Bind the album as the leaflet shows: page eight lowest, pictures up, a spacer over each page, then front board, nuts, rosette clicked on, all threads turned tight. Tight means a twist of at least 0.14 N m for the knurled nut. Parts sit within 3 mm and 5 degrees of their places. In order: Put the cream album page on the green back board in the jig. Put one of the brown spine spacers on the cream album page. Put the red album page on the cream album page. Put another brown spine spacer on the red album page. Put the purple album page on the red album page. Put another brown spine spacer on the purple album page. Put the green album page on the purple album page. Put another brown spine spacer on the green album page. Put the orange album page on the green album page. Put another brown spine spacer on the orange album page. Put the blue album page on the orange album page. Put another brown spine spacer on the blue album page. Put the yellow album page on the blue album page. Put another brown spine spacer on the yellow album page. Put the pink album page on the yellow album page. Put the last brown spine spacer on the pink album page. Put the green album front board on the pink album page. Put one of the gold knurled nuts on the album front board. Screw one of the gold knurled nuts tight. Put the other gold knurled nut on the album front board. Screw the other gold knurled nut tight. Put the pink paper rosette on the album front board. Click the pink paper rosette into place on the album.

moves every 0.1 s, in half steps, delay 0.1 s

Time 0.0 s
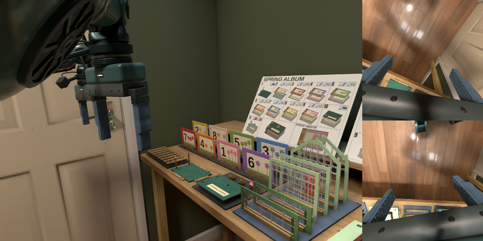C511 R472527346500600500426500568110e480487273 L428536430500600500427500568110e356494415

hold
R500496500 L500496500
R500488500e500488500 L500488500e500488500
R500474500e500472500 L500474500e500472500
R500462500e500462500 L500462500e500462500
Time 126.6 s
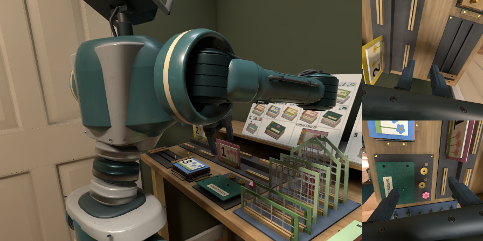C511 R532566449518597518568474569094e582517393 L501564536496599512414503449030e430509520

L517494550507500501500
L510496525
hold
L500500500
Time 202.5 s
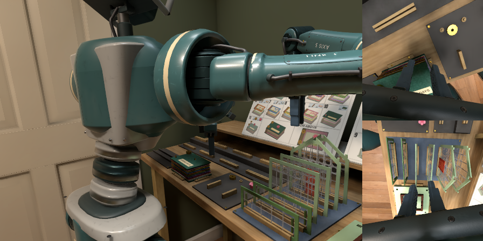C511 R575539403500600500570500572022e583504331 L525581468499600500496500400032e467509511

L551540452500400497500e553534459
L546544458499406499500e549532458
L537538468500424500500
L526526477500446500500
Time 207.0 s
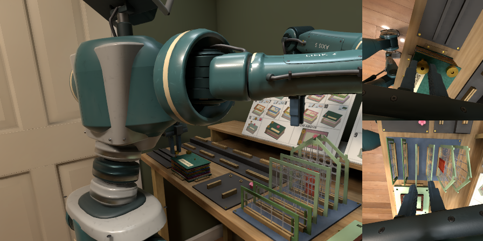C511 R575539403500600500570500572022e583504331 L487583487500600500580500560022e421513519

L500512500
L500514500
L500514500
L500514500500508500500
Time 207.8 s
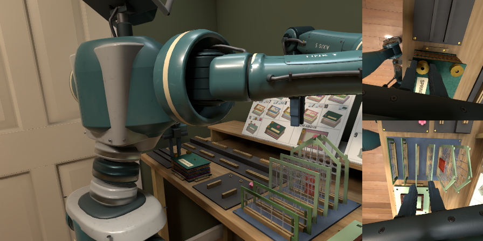C511 R575539403500600500570500572022e583504331 L486586487500600500595500531022e422513519

L500510500500610500500
L500510500500610503500e507488504
L500510500500608503500
L500510500499608501500
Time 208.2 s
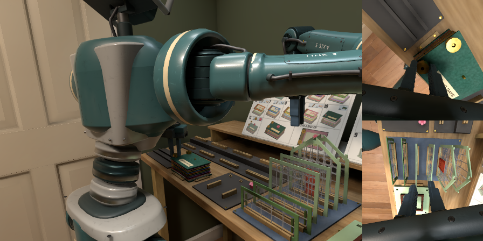C511 R575539403500600500570500572022e583504331 L487586487500600500588500452022e422511519

L500510500500610500500
L499510501500610500500e508492500
L499510501500608503500e509488502
L499510501500608503500e509488502
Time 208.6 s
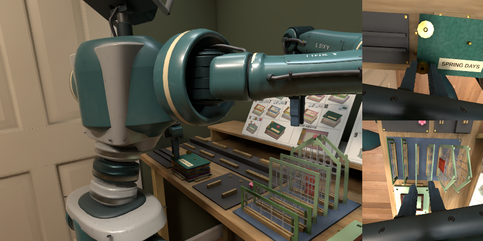C511 R575539403500600500570500572022e583504331 L487586487500600500525500403022e423508519

L499510501501610501500
L499510501501610501500
L500510503500610503500
L500510503500608503500e509488502
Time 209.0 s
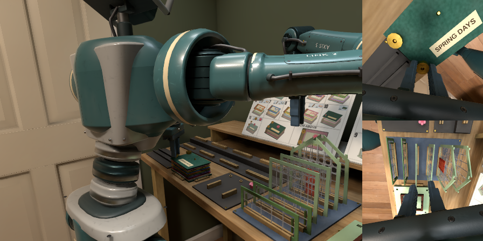C511 R575539403500600500570500572022e583504331 L487586487500600500447501415022e424506520

L500510503500608500500e507488501
L500510503500610500500e507488501
L500510503501610501500
L500510503501608501500
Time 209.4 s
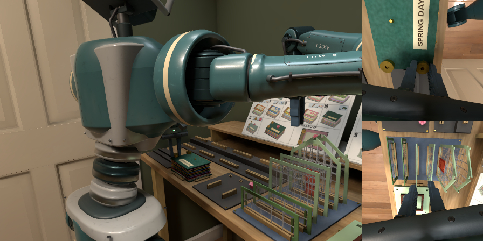C511 R575539402500600500570500572022e583504331 L487586487500600500402500480022e426503520

L500510503500608503500
L500510503500610503500
L500510503501610501500e510486501
L500510503500608500500
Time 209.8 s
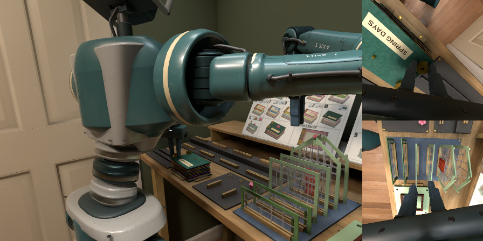C511 R575539403500600500570500572022e583504331 L486586487500600500418500558022e427501520

L500510503500608503500
L500510503500610503500
L501510501501610501500e514492499
L501510501500602500500e511490499
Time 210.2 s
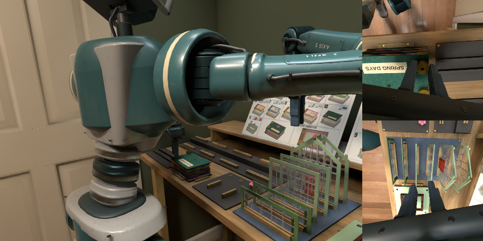C511 R575539403500600500570500572022e583504331 L486586487500600500486500599022e428498520

L501510501500564500500e508494500
L501510501500524500500
hold
hold
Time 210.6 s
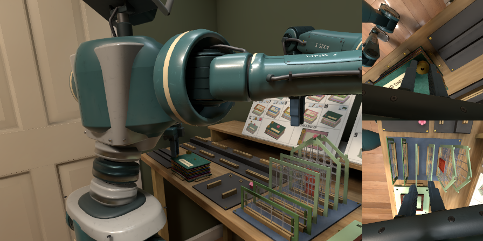C511 R575539403500600500570500572022e583504331 L486586487500600500534500594022e429496520

L501510501500452500510
L501510501500404500500
L501506501500386500500
L500498500500384497500e493512499
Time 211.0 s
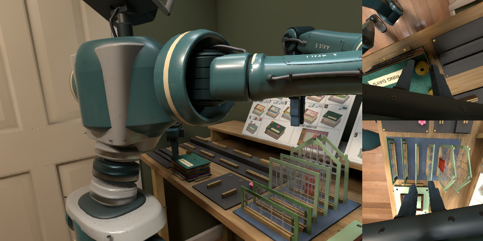C511 R575539403500600500570500572022e583504331 L487588487500600500500500600032e429498520

L500498500500386497500
L500500500500386500500
L500500500500386500500e497510500
L500500500501384499500
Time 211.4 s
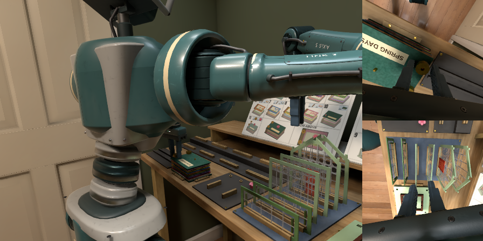C511 R575539403500600500570500572022e583504331 L487588488500600500424500565032e427501520

L500500500500384497500
L500500500499386499500e496510499
L500500500500386500500
L500500500501386499500
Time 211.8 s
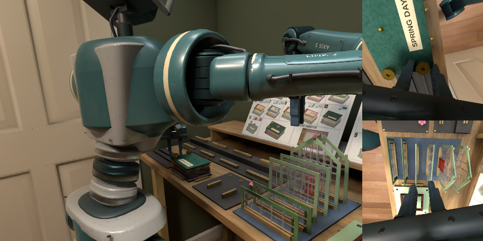C511 R575539403500600500570500572022e583504331 L487588488500600500401500484032e426504520

L499500499500386497500
L499500499499384499500e493510499
L500500500500384500500
L501500501500386500500
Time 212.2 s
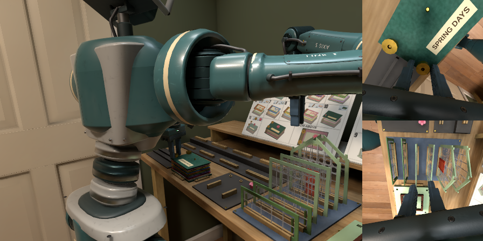C511 R575539403500600500570500572022e583504331 L486587487500600500449500414032e424506520

L500500500501386499500e496512499
L500500500501384499500
L501500499499386499500
L500502500499386499500e496508499
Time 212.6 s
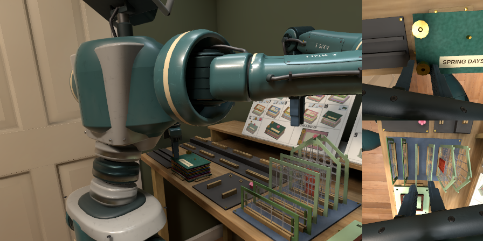C511 R575539403500600500570500572022e583504331 L487587488500600501533500405032e423509519

L500500500500386500500
L500500500500386500500
L500500500500384500500
L500500500500384500500e496508499
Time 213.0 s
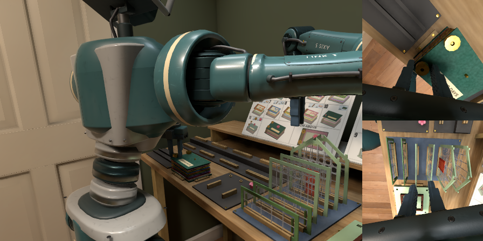C511 R575539403500600500570500572022e583504331 L487587487500600500593500463032e422512519

L500500500501386499500
L500500500501402499468
L500500500500482500500
L500500500499570501500e503490503
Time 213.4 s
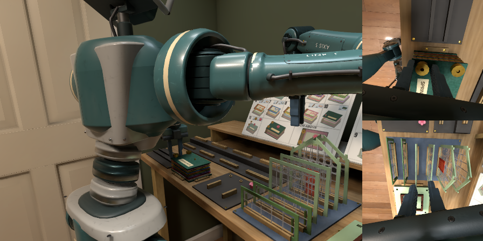C511 R575539403500600500570500572022e583503331 L487587488500600501590500543031e421514519

L501500501500612500500
L500500500500618500500
L500500500500620500500e506482503
L500500500501620501500
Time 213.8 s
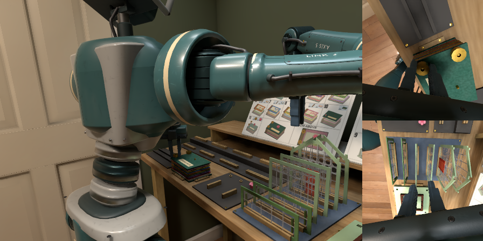C511 R575539403500600500570500572022e583504331 L487587487500600500597500477022e422512519

L500500500501620501500
L500500500501618501500
L500500500501618501500e509484502
L499500501501618501500
